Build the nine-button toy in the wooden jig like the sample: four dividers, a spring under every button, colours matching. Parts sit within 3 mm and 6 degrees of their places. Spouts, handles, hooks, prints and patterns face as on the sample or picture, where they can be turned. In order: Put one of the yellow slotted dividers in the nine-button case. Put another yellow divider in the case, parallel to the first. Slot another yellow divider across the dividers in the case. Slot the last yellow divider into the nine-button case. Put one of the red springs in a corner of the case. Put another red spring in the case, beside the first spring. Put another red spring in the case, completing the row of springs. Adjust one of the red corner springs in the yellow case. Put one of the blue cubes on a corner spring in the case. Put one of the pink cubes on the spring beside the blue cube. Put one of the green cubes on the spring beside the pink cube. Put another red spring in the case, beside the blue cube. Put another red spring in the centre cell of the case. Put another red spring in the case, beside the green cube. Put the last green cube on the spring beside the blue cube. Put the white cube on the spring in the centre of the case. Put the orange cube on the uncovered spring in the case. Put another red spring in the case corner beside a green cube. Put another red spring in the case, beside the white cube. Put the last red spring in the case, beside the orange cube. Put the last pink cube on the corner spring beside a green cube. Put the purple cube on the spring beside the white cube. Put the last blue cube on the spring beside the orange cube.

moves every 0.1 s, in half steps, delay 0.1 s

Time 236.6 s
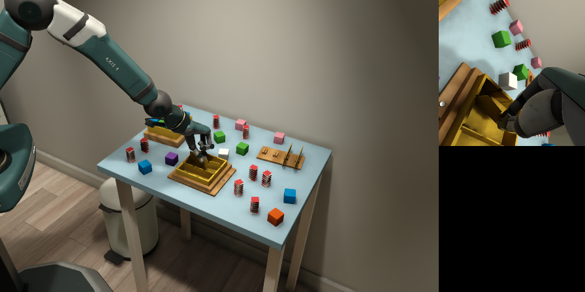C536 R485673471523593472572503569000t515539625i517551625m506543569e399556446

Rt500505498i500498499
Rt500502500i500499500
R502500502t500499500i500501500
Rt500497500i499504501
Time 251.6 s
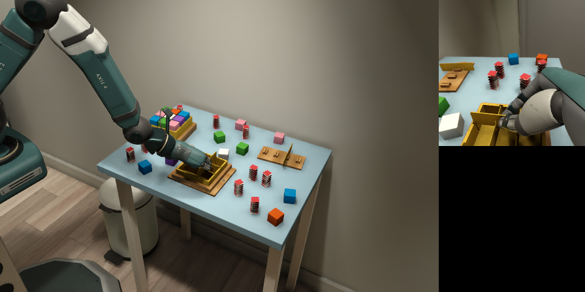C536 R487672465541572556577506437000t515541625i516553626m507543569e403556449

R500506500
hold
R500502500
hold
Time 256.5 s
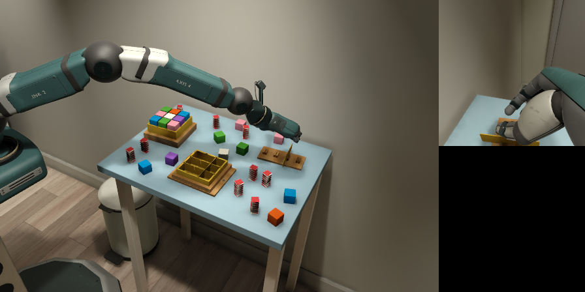C536 R552661486534574558582507444005t515532625i516562625m507544574e428590457

hold
R500516500
R500532500
R500548500
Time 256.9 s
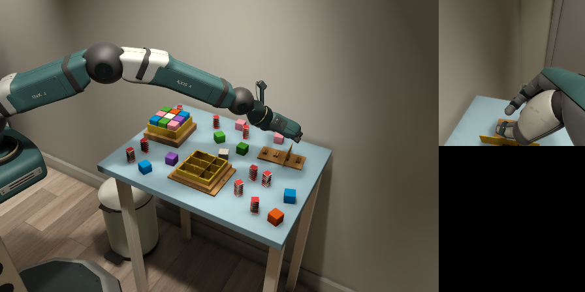C536 R552662486533574558582507443005t515532625i516562625m507544574e428591457

R500552500
R500552500
R500546500
R498538499
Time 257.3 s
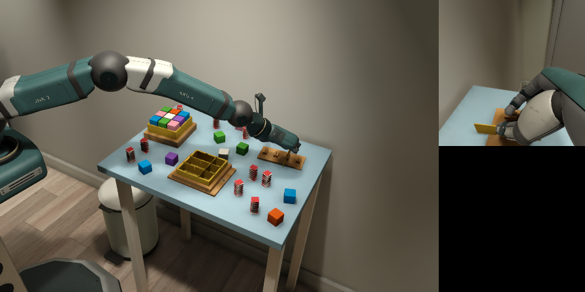C536 R552672486533574558582507443005t515532625i516562625m507544574e430597457

R498526499
R501514498
hold
R500500500
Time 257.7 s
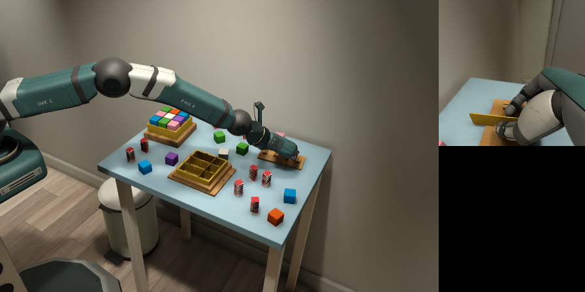C536 R552678486533574558582507443005t515532625i516562625m507544574e431601457

Rt500506500i500496500
hold
Rt500506500i500496500
Rt500506499i500496500
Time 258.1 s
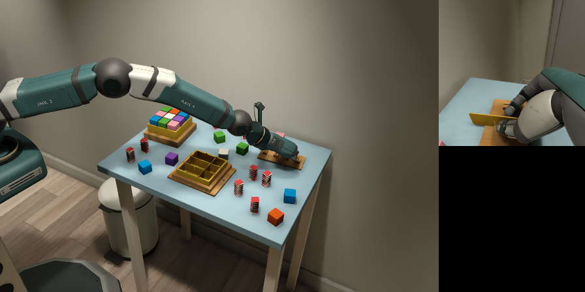C536 R552678486533574558582507443001t515536625i516559625m507544574e431601457

Rt500505499i500496500
Rt500505500i500495500
Rt500503500i501495500
Rt500501500i500498500
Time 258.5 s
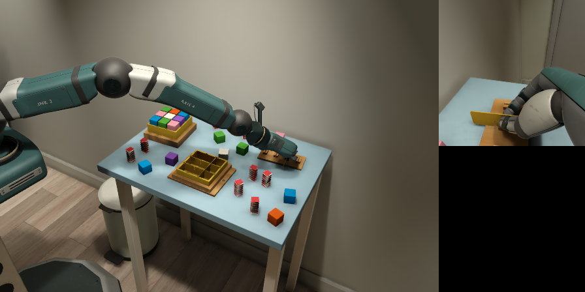C536 R552678486533574558582507443000t515541624i516555626m507544574e431601457

Rt501503498i501496498m500500498
Rm500500497
R499500502t501506498i501495498
R499498502t500506499m500500497
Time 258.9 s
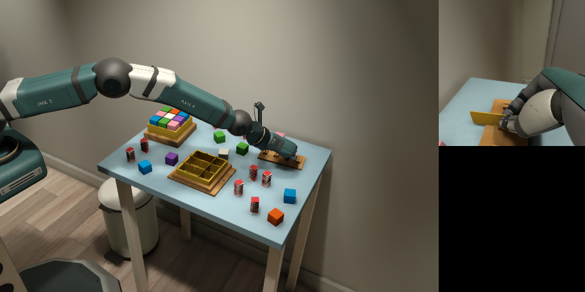C536 R552678486533574558582507443000t515541624i516554625m507544572e431601457

R500488500
R498476499
R489464495501500498500
R475456494
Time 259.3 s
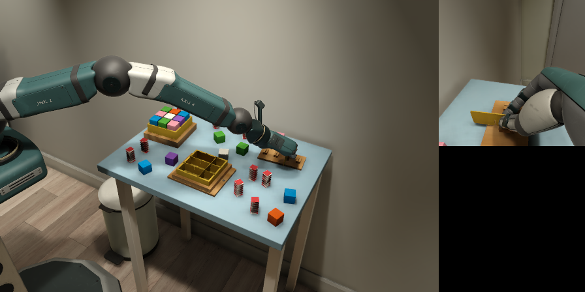C536 R552676486533574558582507443000t515542625i516554626m507544570e431599457

R445458487501502498500
R417466481503502500500
R399480478503502500500
R395490478503502500500
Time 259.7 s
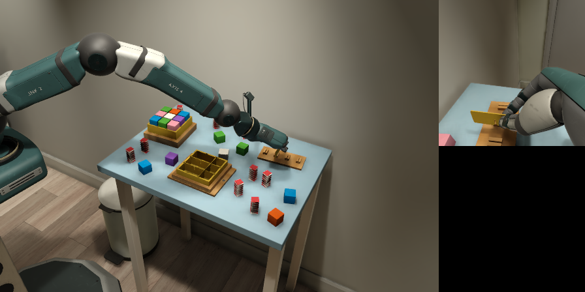C536 R542668483535573558581507442000t515542625i516554626m507544569e424583456

R392496478502502501500
R392496478502502501500
R391496477503504500500
R391498477
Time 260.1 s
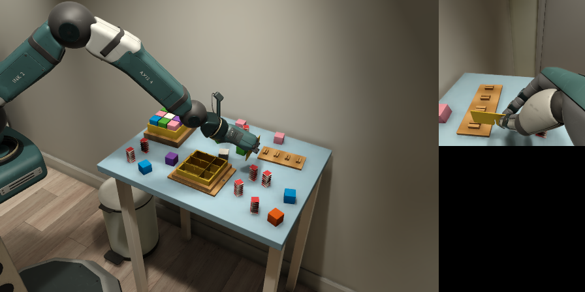C536 R519666478537572559580507441000t515542625i516554626m507544569e413566453

R392498478502502501500
R394498479502504501500
R397500479503504500500
R403506481503504500500
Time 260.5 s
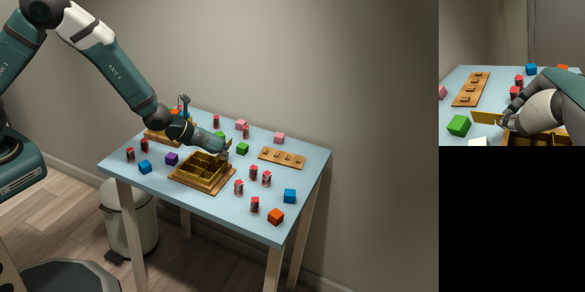C536 R497665473539570559579507439000t515542625i516554626m507544569e402556451

R426514486
R451520492
R475516497
hold
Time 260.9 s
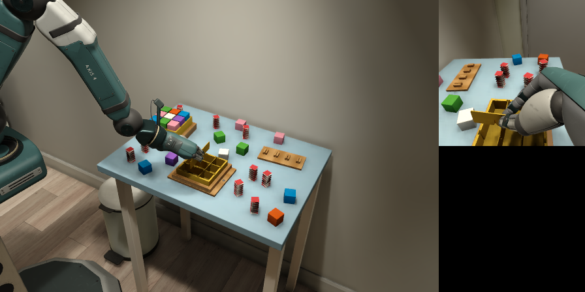C536 R481667469541569559578508437000t515542625i516554626m507544569e397552450

hold
hold
R502506501501500498500
R502510501
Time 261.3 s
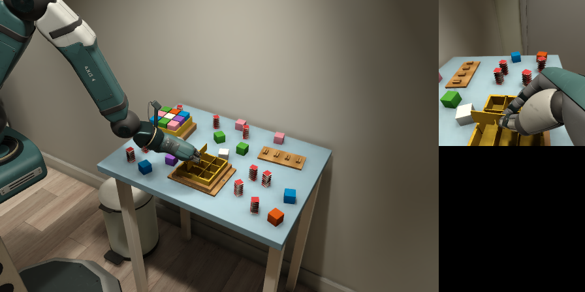C536 R479668469541570559578508437000t515542625i516554626m507544569e397552450

R502514501
R500514500
R498510499
R500506497
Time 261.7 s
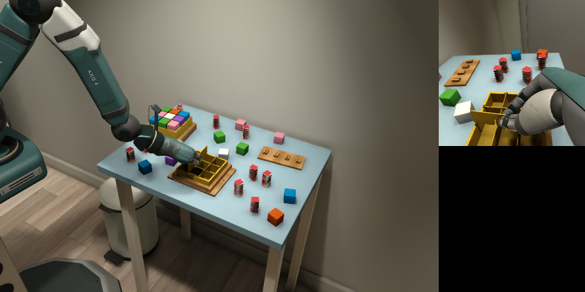C536 R480671469541569559578508437000t515542625i516554626m507544569e399553450

R500502497498500503500
R501502498497498508500
R502502501496498509500
R503502502496496509500
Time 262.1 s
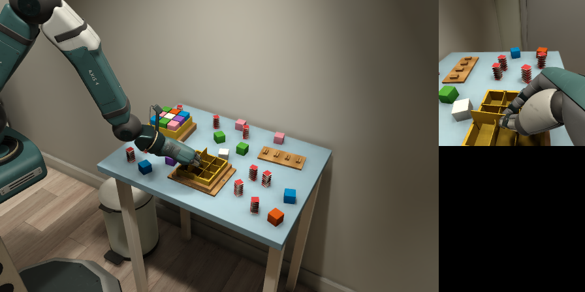C536 R480672469538571559578509438000t515542625i516554626m507544569e399553450

R503502502
R502502501
R500506500
R500508500
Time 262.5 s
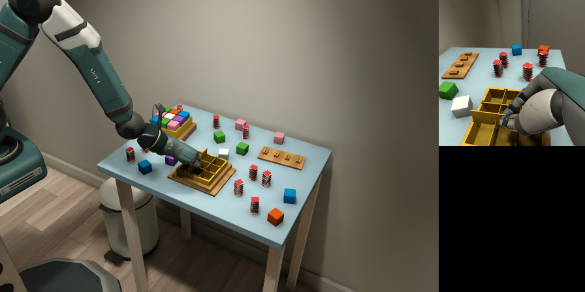C536 R480672469535574558578511439000t515542625i516554626m507544569e399553450

hold
hold
hold
hold
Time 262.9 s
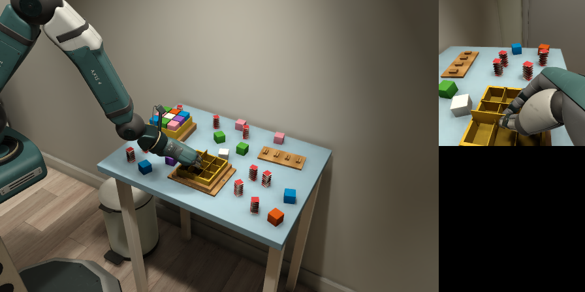C536 R480673470535573558578511439000t515542625i516554626m507544569e400554450

hold
hold
R500502503
R500506503
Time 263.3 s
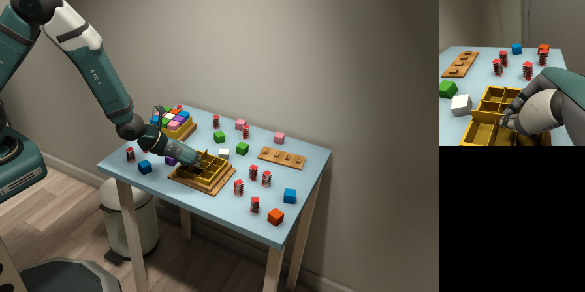C536 R480673470535573558578511439000t515542625i516554626m507544569e400554450

R500508500499500502500
R497508498t502505498m500500499
R499508502
R502508504500500500500
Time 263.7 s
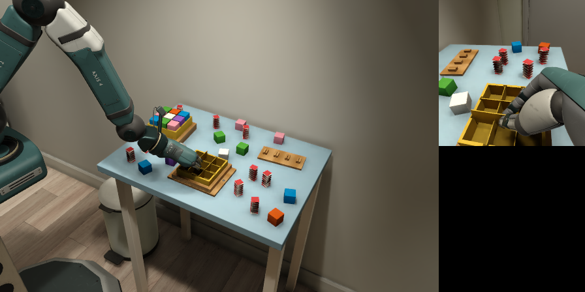C536 R480675470535574558578511439000t515542624i516554626m507544569e401555450

R502506501
R497506498
R498508499
R502508504
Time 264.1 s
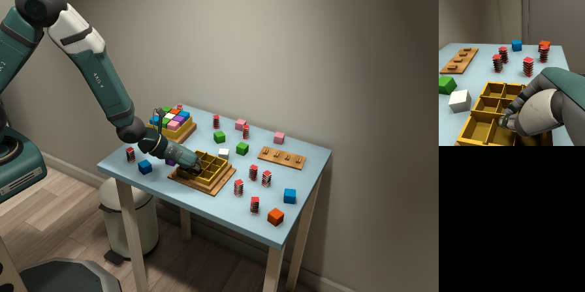C536 R479676470535574558578511439000t516542624i516554626m507544569e402555451

R502508504
R498506499t500504499i500496499
Rt500501500i500499500
R500502500t500499500i500501500
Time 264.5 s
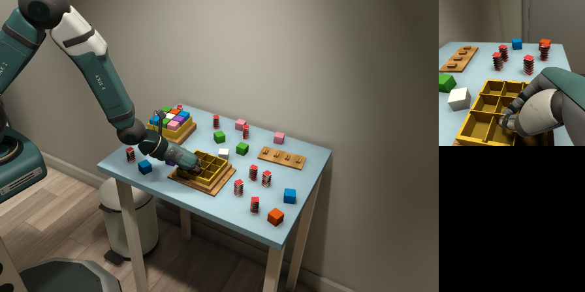C536 R480677470535574558578511439000t515542624i516555626m507544569e403556451

Rt501497500i500503500
Rt501495500i500505500
Rt500490500i499508500m500500502
R500500497t499493500i499505500
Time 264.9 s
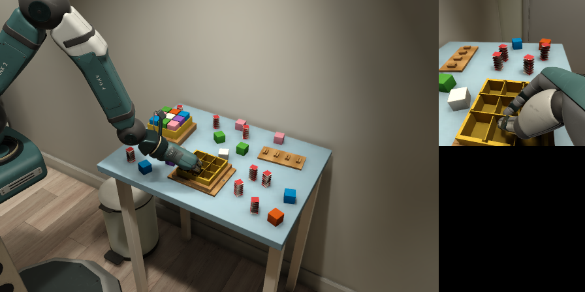C536 R480678470535574558578511439000t516539624i516558626m507544569e403557451

Ri499502500
R500500500m500500502
Rm499500502
hold
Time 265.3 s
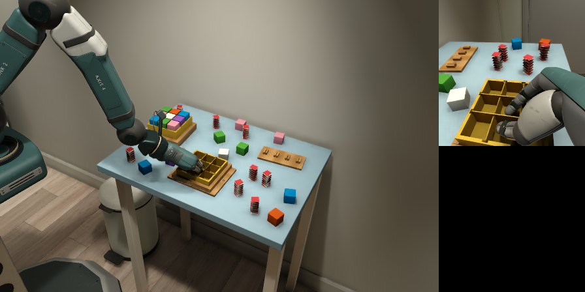C536 R480678470535574558578511439005t515533624i515562626m507544571e403557451

Rm500500502
Rm500500502
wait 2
R500498500
R500492500e500492500
R499482502e500482500
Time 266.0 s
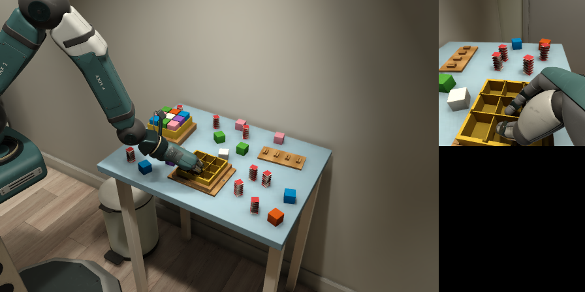C536 R480677470535574558578511439005t515533624i515561626m506544574e403556451

R500472500e502472501
R500464500e502464501
R500458500e500458500
R500450500e493452500
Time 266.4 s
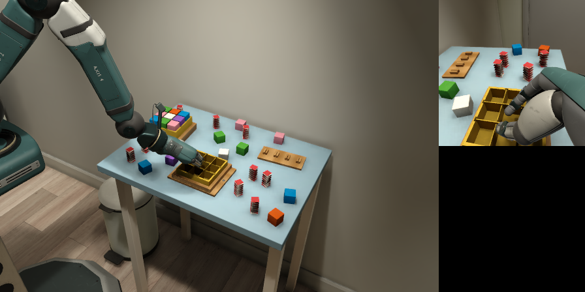C536 R480671470535574558578511439005t515533624i515561626m506544574e403551451

R500448500e491452499
R500452500e496454499
R500458500e500458500
R500460500e502460501
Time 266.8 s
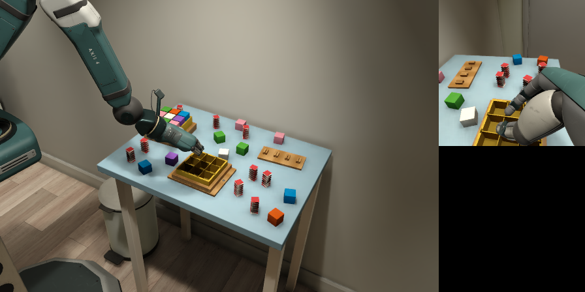C536 R480660470535574558578511439005t515533624i515561626m506544574e402541451

R500458500e500458500
R500458500e502458501
R500458500e500458500
R500460500e500460500
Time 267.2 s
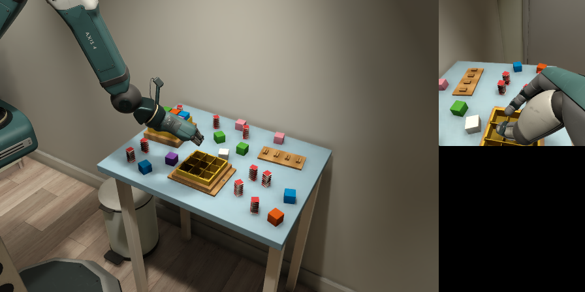C536 R480651470535574558578511439005t515533624i515561626m506544574e402532451

R500460500e500460500
R500458500e500458500
R500458500e502458501
R500458500e500458500
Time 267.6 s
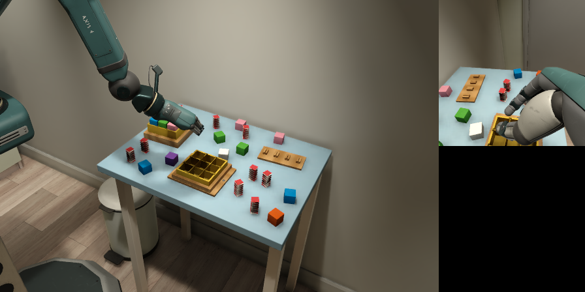C536 R480643470535574558578511439005t515533624i515561626m506544574e402523451

R500460500e500460500
R500462500e500460500
R500460500e500460500
R500460500e502460501
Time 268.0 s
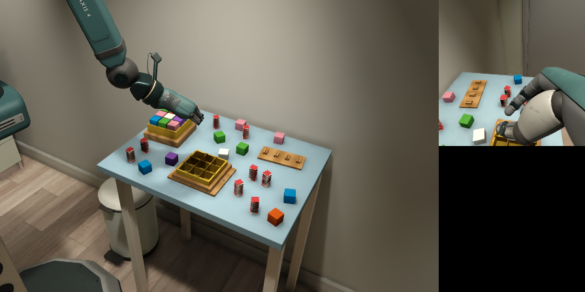C536 R480634470535574558578511439005t515533624i515561626m506544574e402515451

R500456500e500458500
R500458500e502458501
R500456500e500456500
R500458500e502458501
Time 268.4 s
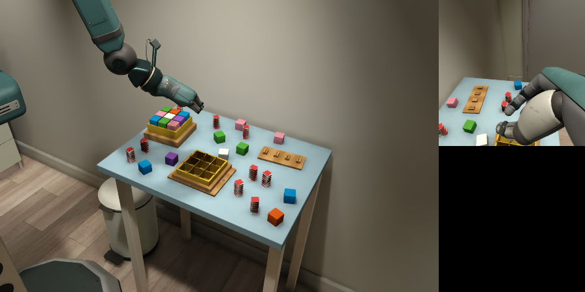C536 R480625470535574558578511439005t515533624i515561626m506544574e402506451

R500458500e500458500
R500458500e500458500
R500462500e502460501
R500468500e509466501
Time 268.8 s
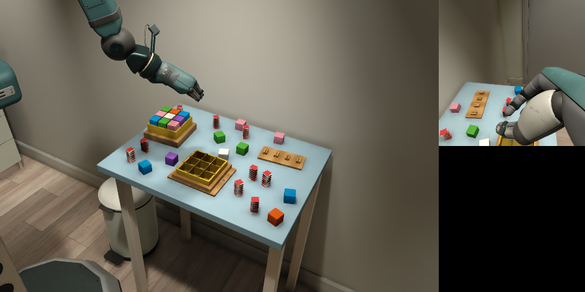C536 R480616470535574558578511439005t515533624i515561626m506544574e402497451

R502478501e509474501
R502488501e504486501
hold
hold
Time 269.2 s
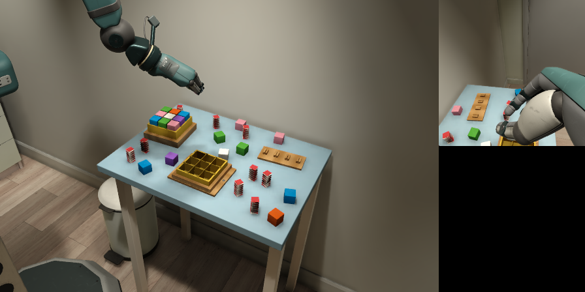C536 R480612470535574558578511439005t515533624i515561626m506544574e404491451

R481506513496494502500t500495500i500505500
R460516528492484501500t500491500i500508500
R441524544484476501500
R429530552482470501500
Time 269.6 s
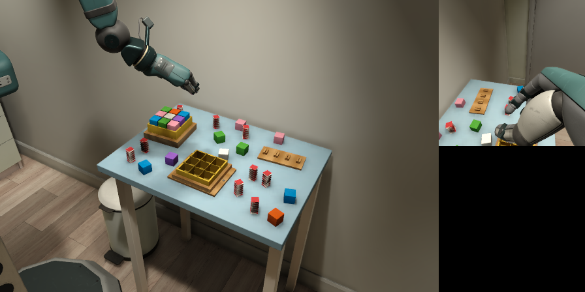C536 R474615473530577557583509444013t515527624i515566626m506544574e403491452

R426532557482468501500
R426532557483466500500
R426532557483466500500
R429530557483466500500
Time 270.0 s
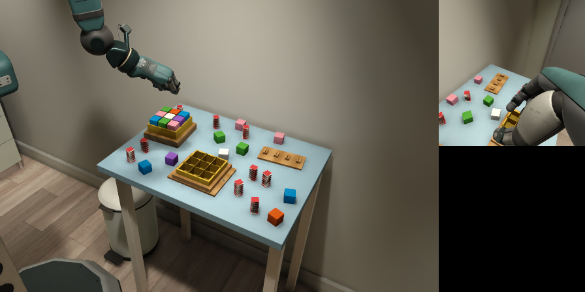C536 R458622484517584551594503465017t515524624i515569626m506544574e403492458

R430530555483466500500
R430530555486466499500
R433528555487464498500
R434528553487464498500
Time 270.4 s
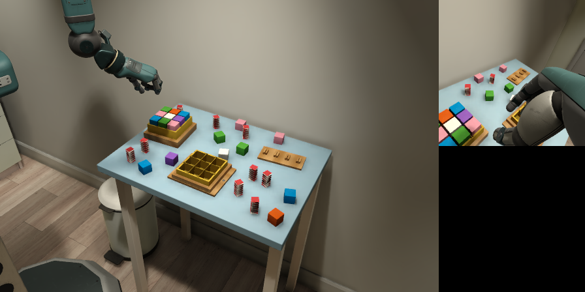C536 R443629495505590544599499489018t515524624i515569626m506544574e403495467

R432528552487464498500
R435526552487464498500
R436526550487464498500
R437526548488464496500
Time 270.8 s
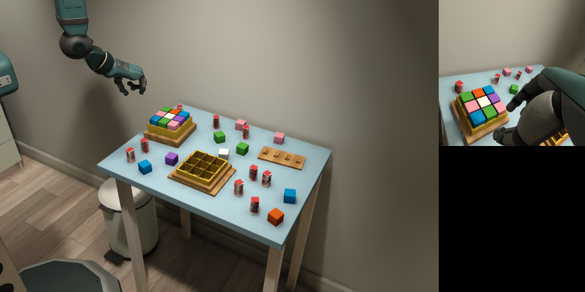C536 R430635505497594534599497515018t515524624i515569626m506544574e402499477

R437526548488464496500
R439526547488464496500
R439526547489464495500
R440524545489464495500
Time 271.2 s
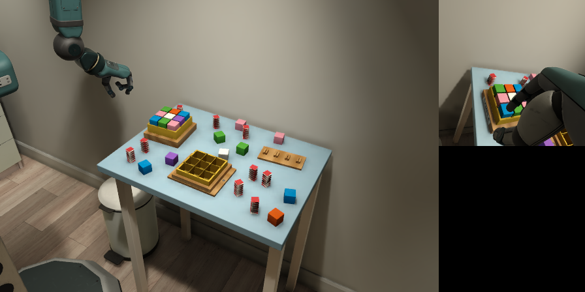C536 R417640513493597524591497541018t515524624i515569626m506544574e399503487

R439524547489464495500
R437524546492464494500
R438526544492464494500
R439524542490464493500
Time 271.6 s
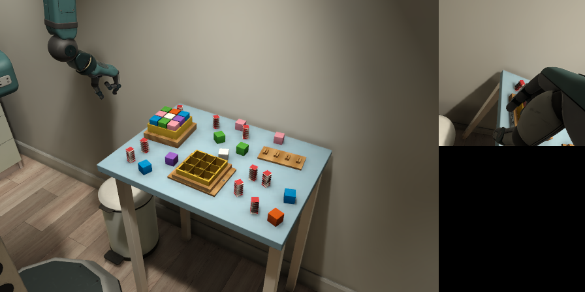C536 R404646522492599515577497564018t515524624i515569626m506544574e394507497

R440524545490464493500
R438524544492464494500
R438524544493464492500
R437524543493464492500
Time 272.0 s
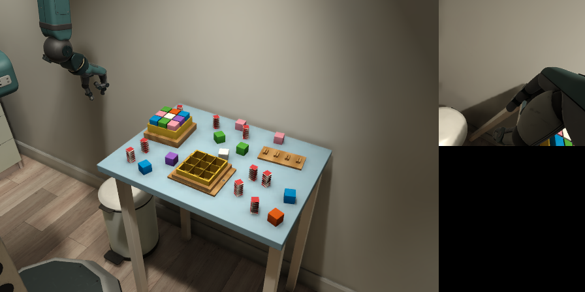C536 R392651531495600506557498582018t515524624i515569626m506544574e386511506

R440524541493466492500
R447522535493470492500
R466514522496480495500
R486504509
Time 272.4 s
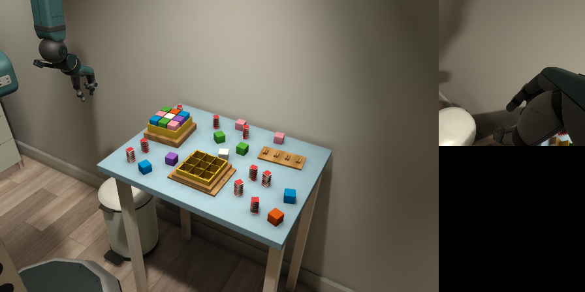C536 R381656538500600500536500593018t515524624i515569626m506544574e377515513

hold
hold
hold
R497500500
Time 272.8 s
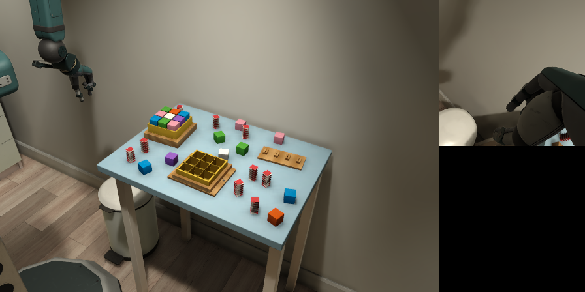C536 R381656539500600500535500594018t515524624i515569626m506544574e375516514

hold
R498498499
hold
hold
hold
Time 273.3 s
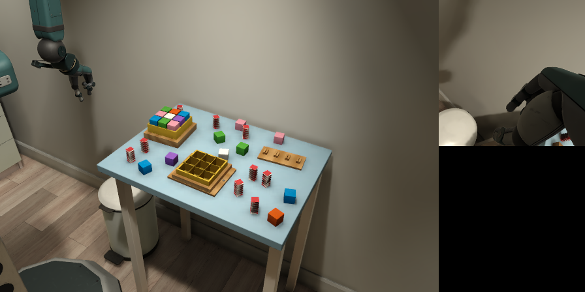C536 R380656539500600500535500594018t515524624i515569626m506544574e375515514

B500500499
B499500494
B497500486
B495500477
R501500498 B494500470
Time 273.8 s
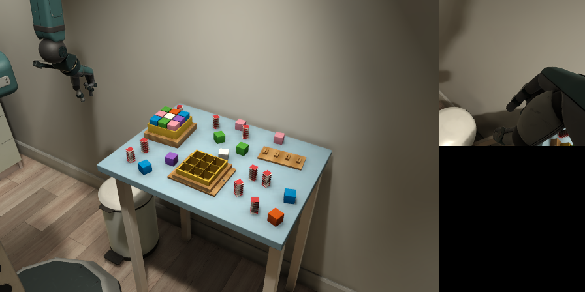C536 R382656537500600500537500593018t515524624i515569626m506544574e376515513

B493500463
B492500456
B490500449
R501500498 B489501443
